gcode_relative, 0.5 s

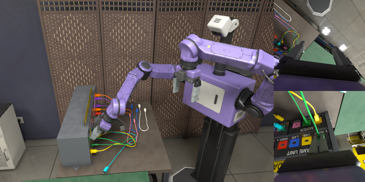R 739 -199 148, 52 -31 -79, 51 86 1, 8. L 418 75 409, 0 0 -100, 0 100 0, 94. Camera 1050 576 821, -53 -71 -46, -81 59 1

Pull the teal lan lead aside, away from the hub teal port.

T1 G91 G1 X-6.9 Y3.7 Z6.0 A0.1 B-0.2 C-0.1 S23.2
T2 G91 G1 X-0.8 Y0.3 Z0.0
